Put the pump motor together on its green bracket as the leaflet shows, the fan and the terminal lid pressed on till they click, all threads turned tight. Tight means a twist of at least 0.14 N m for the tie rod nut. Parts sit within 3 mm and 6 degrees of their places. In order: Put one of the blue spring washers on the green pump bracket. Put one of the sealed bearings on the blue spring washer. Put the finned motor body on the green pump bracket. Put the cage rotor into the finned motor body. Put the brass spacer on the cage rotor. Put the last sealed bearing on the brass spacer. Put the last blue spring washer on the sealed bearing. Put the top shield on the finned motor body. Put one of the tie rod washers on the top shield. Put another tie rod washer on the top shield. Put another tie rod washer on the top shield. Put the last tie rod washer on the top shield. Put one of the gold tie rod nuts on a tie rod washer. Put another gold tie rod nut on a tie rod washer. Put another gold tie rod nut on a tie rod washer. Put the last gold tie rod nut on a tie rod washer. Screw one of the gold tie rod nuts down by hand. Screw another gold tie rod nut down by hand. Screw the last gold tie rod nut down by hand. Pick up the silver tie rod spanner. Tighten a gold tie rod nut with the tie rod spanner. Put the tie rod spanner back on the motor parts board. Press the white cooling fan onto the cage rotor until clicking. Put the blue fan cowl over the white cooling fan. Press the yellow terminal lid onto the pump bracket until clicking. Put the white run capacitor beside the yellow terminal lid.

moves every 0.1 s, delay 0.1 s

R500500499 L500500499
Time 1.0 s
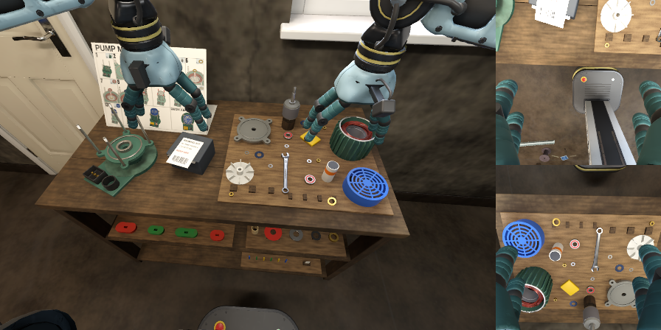C552 R546573328500600500400500505112t519434631i519566631m481566631r481434631e603524277 L462567330500600500600500495112t519566631i519434631m481434631r481566631e401524286 E503552

R500502499 L500502499
R500509499e499510501 L500509499e501510501
R500519499e499519501 L500518499e501519501
R500527499e500527501 L500527499e500527501
R500530499e500529501 L500530499e500529501
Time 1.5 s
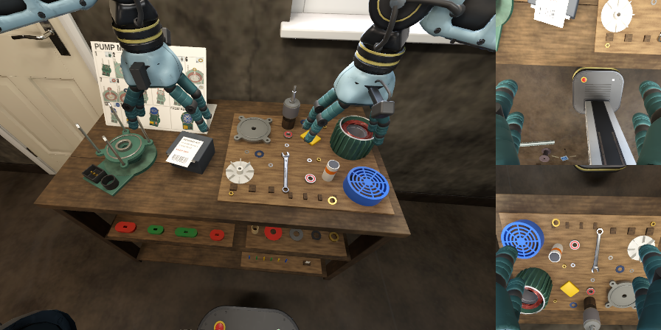C552 R546574328500600500400500505112t519434631i519566631m481566631r481434631e603524277 L462568330500600500600500495112t519566631i519434631m481434631r481566631e401524287 E503552

R500529499e500529501 L500529499e500529501
R500523498e499526500 L500523498e501526500
L500514498
hold
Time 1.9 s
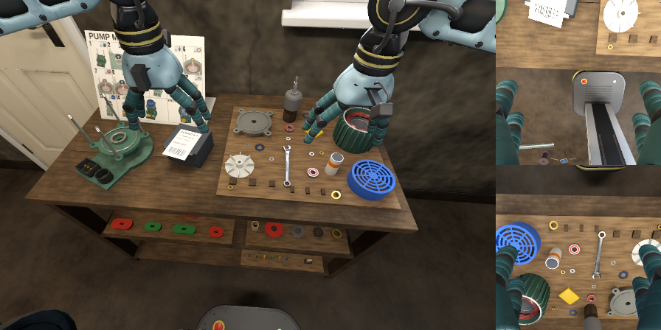C552 R546574328500600500400500505112t519434631i519566631m481566631r481434631e603525277 L462568330500600500600500495112t519566631i519434631m481434631r481566631e400524286 E503552

hold
hold
L498500498
L488502494
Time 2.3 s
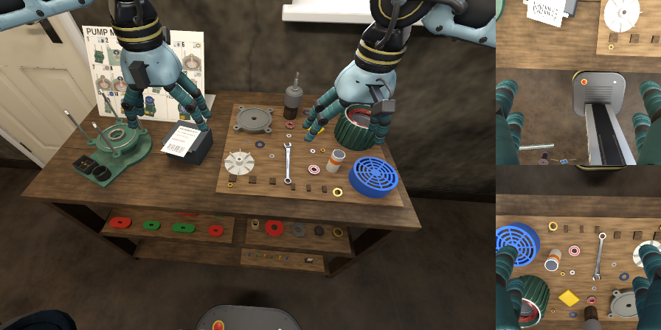C552 R546573328500600500400500505112t519434631i519566631m481566631r481434631e603524277 L462567330500600500600500495112t519566631i519434631m481434631r481566631e401524286 E503552

L474504488
L459507481
R499500499 L447509475
L441510472
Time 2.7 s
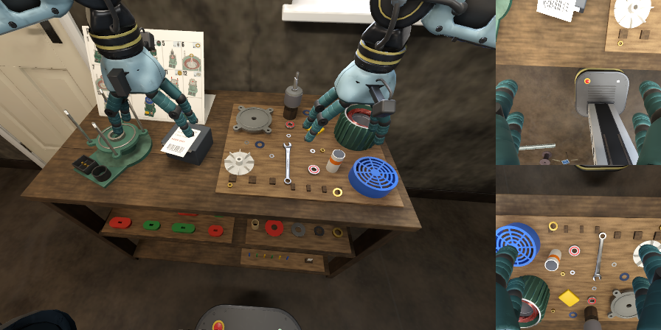C552 R546573328500600500400500505112t519434631i519566631m481566631r481434631e603524277 L454569326500600500600500495112t519566631i519434631m481434631r481566631e395526282 E503552

L438511471
L437511470
L437511470
L437511470
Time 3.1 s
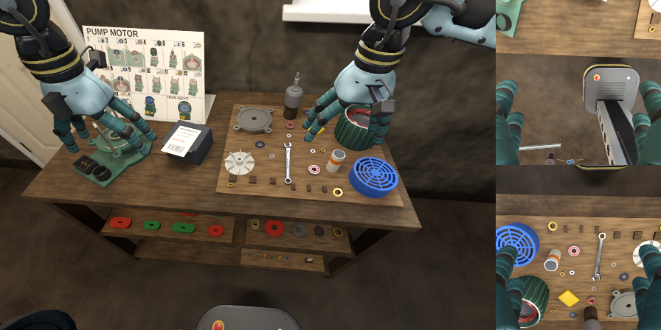C552 R546573328500600500400500505112t519434631i519566631m481566631r481434631e603524277 L435572318501600500600499495112t519566631i519434631m481434631r481566631e382535268 E503552

L437511470500500501500
L438511469
L441511468
L452510466
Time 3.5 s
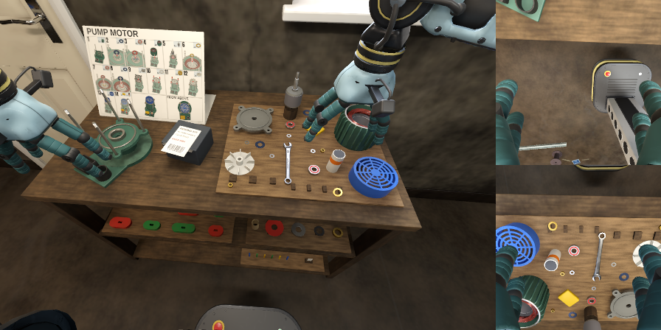C552 R546573328500600500400500505112t519434631i519566631m481566631r481434631e603524277 L415576309501600501600499495112t519566631i519434631m481434631r481566631e374546251 E503552

L466508467e499529464
L481505475
hold
L497501494
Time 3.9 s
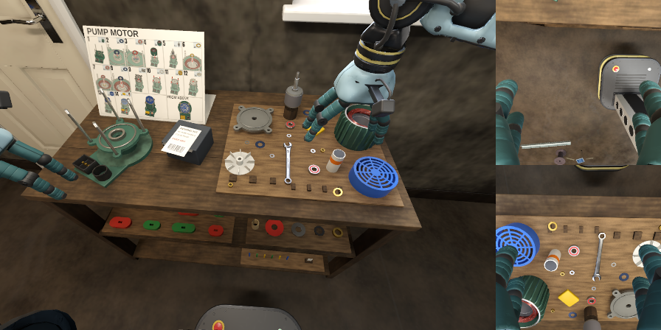C552 R546573328500600500400500505112t519434631i519566631m481566631r481434631e603524278 L404578300500600501600500495112t519566631i519434631m481434631r481566631e373556238 E503552

hold
hold
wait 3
L501499498
L501498498
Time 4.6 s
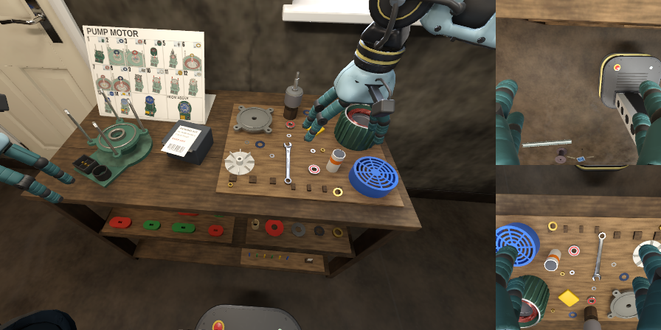C552 R546573328500600500400500505112t519434631i519566631m481566631r481434631e603524278 L403578299500600500600500495112t519566631i519434631m481434631r481566631e373557237 E503552

hold
hold
hold
R501490499
R501482499
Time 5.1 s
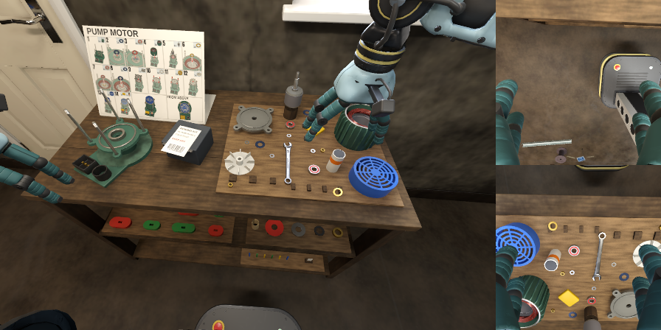C552 R546573328500600500400500505112t519434631i519566631m481566631r481434631e603524278 L403578299500600500600500495112t519566631i519434631m481434631r481566631e373557237 E503552

R501482499
hold
hold
hold
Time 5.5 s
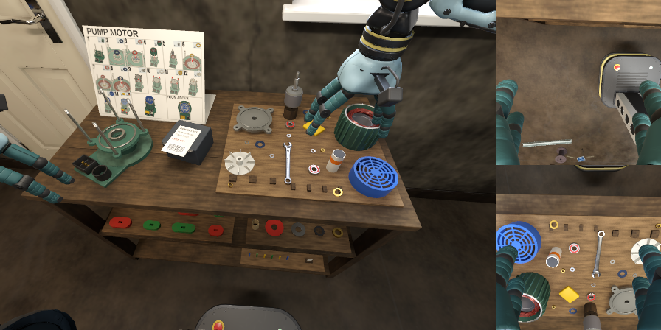C552 R546569328500600500400500505112t519434631i519566631m481566631r481434631e602523277 L403578299500600500600500495112t519566631i519434631m481434631r481566631e373557237 E503552

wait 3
R501500498
R501500497
hold
R501499498
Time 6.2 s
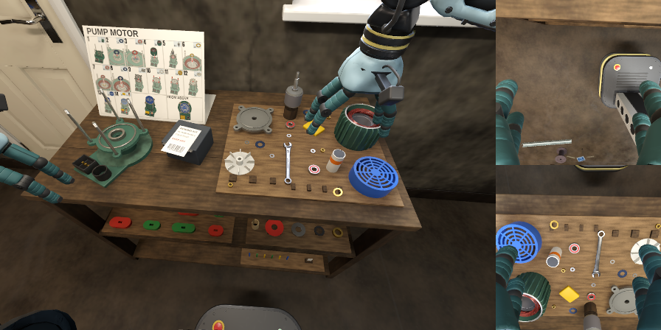C552 R546568328500600500400500505112t519434631i519566631m481566631r481434631e602523277 L403578299500600500600500495112t519566631i519434631m481434631r481566631e373557237 E503552

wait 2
R500500499
R497502496499499503500
R492505491497497507500e503501498
R484509485495495512500e505502496
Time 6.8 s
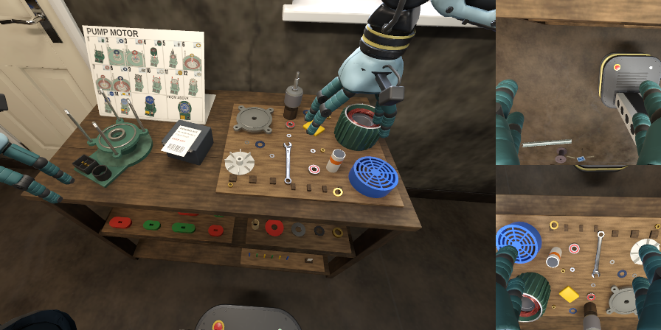C552 R545568328500600500400500505112t519434631i519566631m481566631r481434631e603523277 L403578299500600500600500495112t519566631i519434631m481434631r481566631e373557237 E503552

R475512478492493518500e508503494
R466513470490492525500e510506493
R458511462488492532500e514508490
R451506456486494538500e516510488
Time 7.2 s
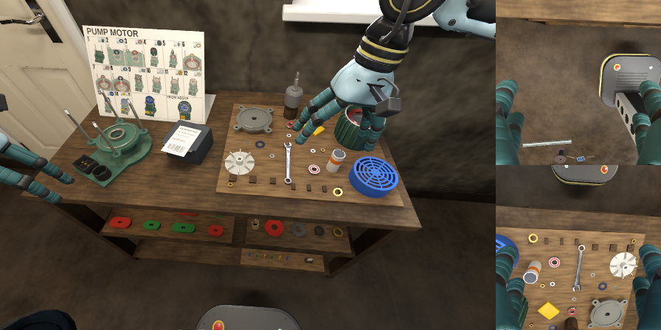C552 R540571323487599493401487500112t519434631i519566631m481566631r481434631e605524276 L403578299500600500600500495112t519566631i519434631m481434631r481566631e373557237 E503552

R446498453484498544500e518512486
R444488455482503549500e520513483
R445476462481511553500e521516481
R449464477482519554500e521517480
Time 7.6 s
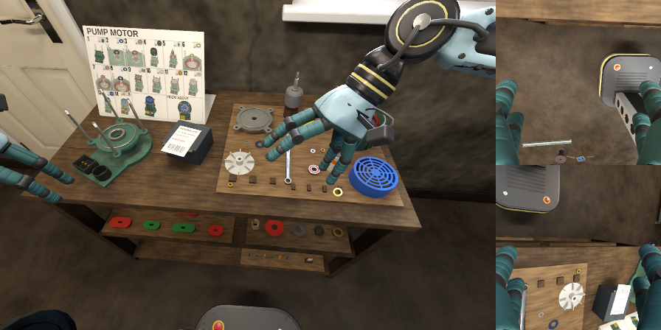C552 R521572307445580476418443501112t519434631i519566631m481566631r481434631e610527271 L403578299500600500600500495112t519566631i519434631m481434631r481566631e373557237 E503552

R457453500487527553500e519516481
R468445530495534549500e513512486
R482442561505541541500e508508492 L501500499
R498447585513547529500e503505498
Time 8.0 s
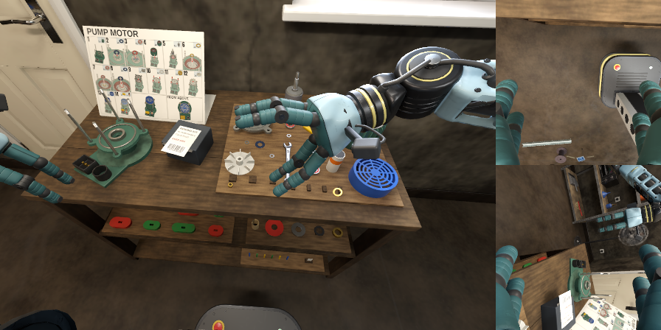C552 R504558304407532485465410526112t519434631i519566631m481566631r481434631e615531266 L403578299500600500600500495112t519566631i519434631m481434631r481566631e373557237 E503552

R514460597516551515500e500501501
R528478596514552500500e498501504
R538500584508548486500e497499504
R543522564499540474500e497501505
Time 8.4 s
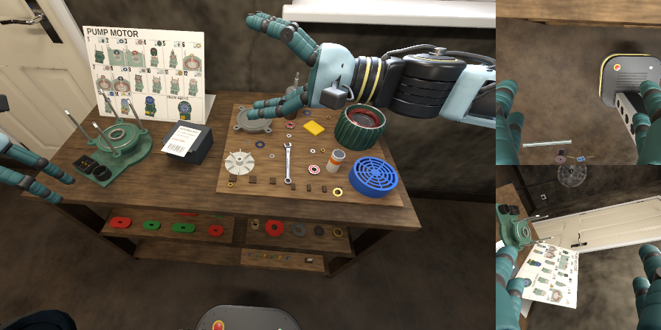C552 R505543334407507537501402520112t519434631i519566631m481566631r481434631e615530266 L403578299500600500600500495112t519566631i519434631m481434631r481566631e373557237 E503552

R542539540490528465500e497500505
R537551513482514459500e496502507
R531556486477499455500e495498506
R529551464474487453500e494493505
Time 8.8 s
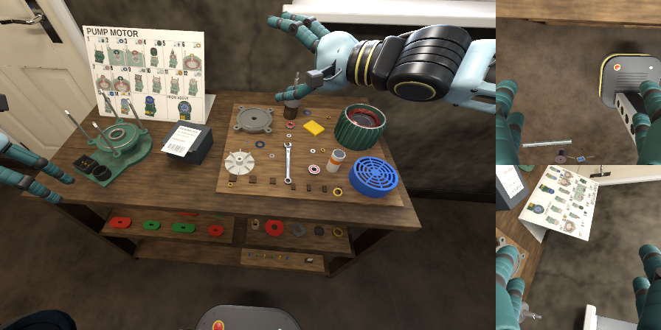C552 R517550352430529565483404524112t519434631i519566631m481566631r481434631e614530267 L403578299500600500600500495112t519566631i519434631m481434631r481566631e373557237 E503552

R531538452475478453500e494491504
R537523448478474455500
R543510450481473458500
R546501454483474462500
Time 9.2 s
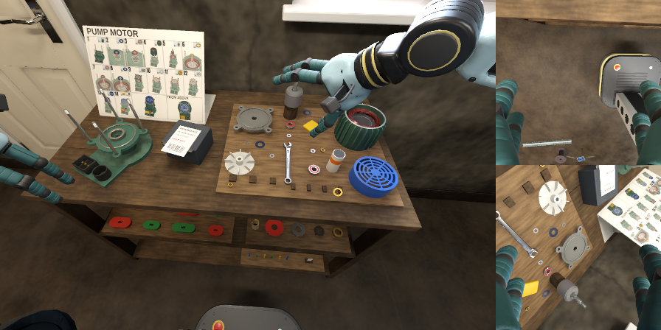C552 R529568340454578542432438539112t519434631i519566631m481566631r481434631e613529268 L403578299500600500600500495112t519566631i519434631m481434631r481566631e373557237 E503552

R546494457484475466500
R542490460484477470500
R538487464485479475500
R532486469486482479500
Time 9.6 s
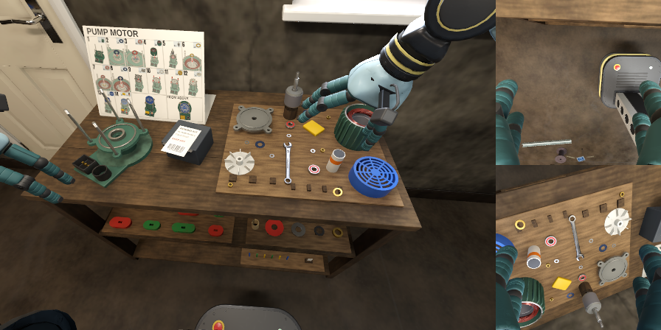C552 R543568326479596518406475524112t519434631i519566631m481566631r481434631e613525267 L403578299500600500600500495112t519566631i519434631m481434631r481566631e373557237 E503552

R526487474488486484500
R520489480491489488500
R513492487494493492500
R508495492
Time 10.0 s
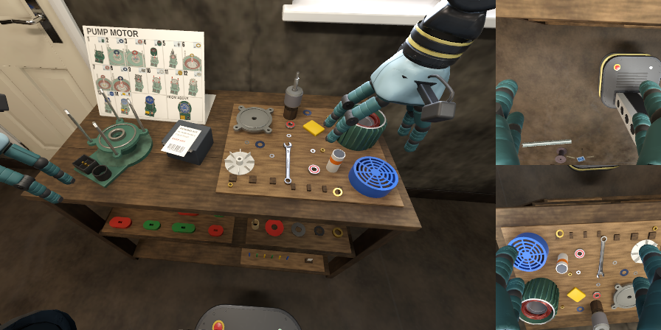C552 R553564317496600503401496509112t519434631i519566631m481566631r481434631e612523266 L403578299500600500600500495112t519566631i519434631m481434631r481566631e373557237 E503552

R504497496498498497500
R502499498499499499500
R501499499
hold
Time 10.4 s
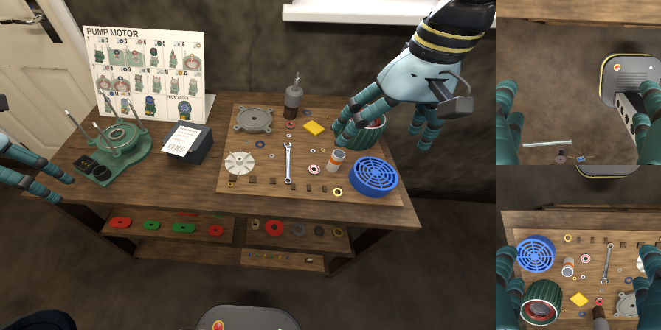C552 R554563315500600500400500506112t519434631i519566631m481566631r481434631e612523266 L403578299500600500600500495112t519566631i519434631m481434631r481566631e373557237 E503552

hold
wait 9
Rt500511500i500489500m500489500r500511500
Rt500512500i500488500m500488500r500512500
Rt500511500i500489500m500489500r500511500
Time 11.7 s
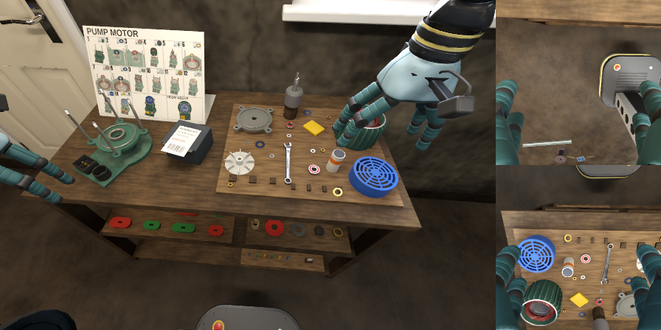C552 R555563315500600500400500505104t519440632i519561632m481561632r481439632e612523266 L403578299500600500600500495112t519566631i519434631m481434631r481566631e373557237 E503552

Rt500511499i500490499m500490499r500510499
Rt500511498i500489500m500489500r500511500
Rt500511492i500489495m500489495r500511495
Rt500516484i500488488m500488488r500512488
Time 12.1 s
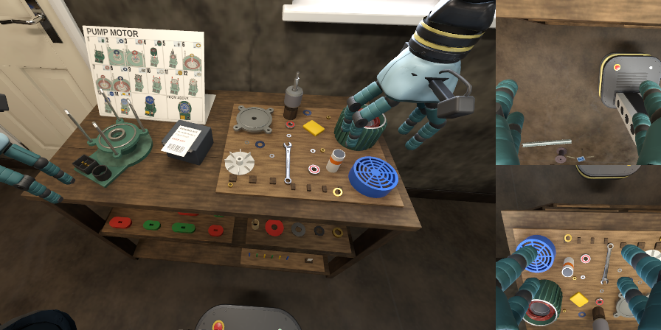C552 R555563315500600500400500505080t519453631i519549631m481549631r481451631e612523266 L403578299500600500600500495112t519566631i519434631m481434631r481566631e373557237 E503552

Rt500515483i500483482m500483482r500517482
Rt500512488i500486485m500486485r500514485
Rt500507493i500490489m500490489r500510489
Rt500502497i500496495m500496495r500504495
